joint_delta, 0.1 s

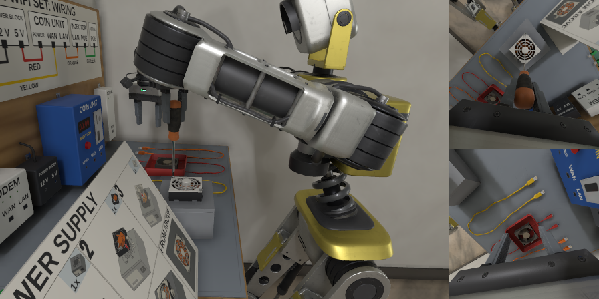R joints 108 54 -102 92 -80 92 -33, 475 -295 203, 0 0 -100, 94 -34 0, 60. L joints 109 2 -83 87 -73 97 -146, 365 -74 277, 2 -2 -100, 80 59 1, 29. Torso joints 388. Base. Camera 278 616 447, -6 -94 -34, -100 4 6

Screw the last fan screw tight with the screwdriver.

L502500502499501502498471 B500500500
